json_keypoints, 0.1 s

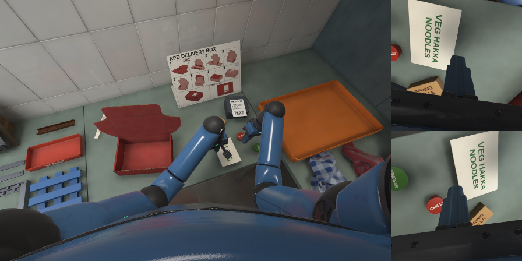R 454 -271 119, -7 31 -95, -22 92 31, 0. L 418 -130 122, 3 -14 -99, -24 96 -14, 0. Base. Head -5 61. Camera 97 -12 888, 49 -3 -87, -8 -100 0
{"right": {"points": [462.0, -308.1, 232.5, 455.8, -280.6, 115.5, 451.3, -262.2, 121.8]}, "left": {"points": [415.0, -113.5, 241.1, 416.1, -120.2, 120.8, 420.8, -139.5, 123.6]}, "base": [0.0, 0.0, 0.000], "head": [-0.079, 1.061]}

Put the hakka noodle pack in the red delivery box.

{"right": {"points": [461.4, -304.4, 234.0, 455.4, -277.7, 116.7, 450.8, -258.8, 123.0]}, "left": {"points": [414.3, -109.4, 241.7, 415.4, -116.5, 121.5, 420.2, -136.2, 124.4]}, "base": [-0.1, -0.3, 0.000]}
